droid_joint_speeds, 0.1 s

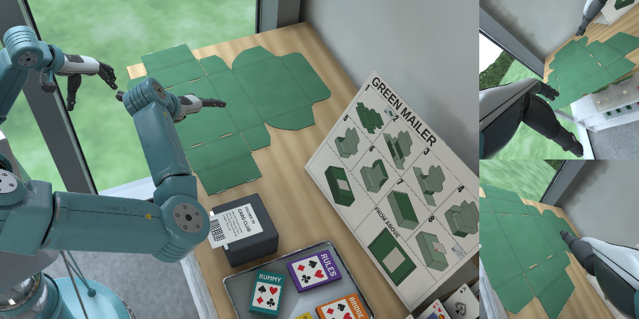R joints 58 27 -68 108 26 -85 62, 498 -73 940, 0 0 -100, 99 12 0, 28, tips 57 104 74, 26 139 103, 4 153 102. L joints 9 3 -20 140 -8 -107 16, 380 154 958, 0 0 -100, -100 0 0, 96, tips 15 12 123, 21 -106 124, 4 -106 125. Torso joints 351. Base. Camera 64 -802 1908, 39 48 -79, 77 -63 -1

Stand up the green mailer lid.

[0.00, -0.01, 0.00, -0.01, 0.00, -0.01, 0.00, 0.70, -0.016, 0.003, -0.001, 0.000, 0.000, 0.000, 0.000, 0.000, 0.000, 0.00, 0.01, 0.02, 0.00, 0.02, 0.01, 0.00, 0.00, 0.000, 0.000, 0.000, 0.000, 0.000, 0.000, 0.000, 0.000, 0.000, 0.000, 0.002, -0.187, -0.14]
